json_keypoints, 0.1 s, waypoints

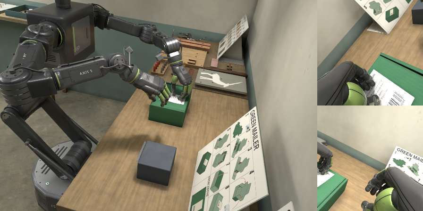R 524 -236 1004, 20 32 -92, 97 7 24, 20, tips 15 29 124, 21 64 125, 4 65 125, -12 65 121, -28 67 109. L 574 -34 920, -11 -1 -99, -90 44 9, 17, tips 15 -31 124, 21 -64 126, 4 -62 125, -12 -63 122, -27 -65 109. Base. Camera 666 -1061 1507, -14 83 -54, 97 23 10
{"right": {"points": [499.7, -275.2, 1114.7, 504.6, -237.8, 999.0, 543.5, -234.9, 1008.6], "thumb": [15.1, 29.3, 124.4], "index": [21.2, 64.4, 125.2], "middle": [4.4, 64.5, 125.4], "ring": [-12.4, 64.8, 121.5], "little": [-27.6, 66.9, 109.2]}, "left": {"points": [587.1, -33.2, 1038.8, 557.5, -26.3, 921.2, 591.0, -42.6, 917.8], "thumb": [15.3, -30.7, 124.4], "index": [20.8, -64.0, 125.9], "middle": [4.1, -62.2, 125.4], "ring": [-12.3, -63.3, 121.8], "little": [-27.5, -65.2, 109.4]}, "base": [0.0, 0.0, 0.000]}

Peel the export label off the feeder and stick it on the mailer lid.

{"right": {"points": [505.1, -281.8, 1115.2, 505.8, -243.8, 999.6, 545.1, -240.5, 1008.0], "thumb": [15.4, 29.3, 124.3], "middle": [4.4, 64.2, 125.5], "ring": [-12.6, 64.9, 121.7], "little": [-28.1, 66.8, 109.2]}, "left": {"points": [587.4, -34.2, 1028.5, 552.1, -25.0, 912.0, 592.5, -44.8, 907.0], "thumb": [14.7, -30.7, 124.4], "index": [20.8, -65.8, 125.9], "middle": [4.0, -73.7, 130.0], "little": [-27.4, -66.0, 109.4]}, "base": [0.3, 0.0, 0.000]}
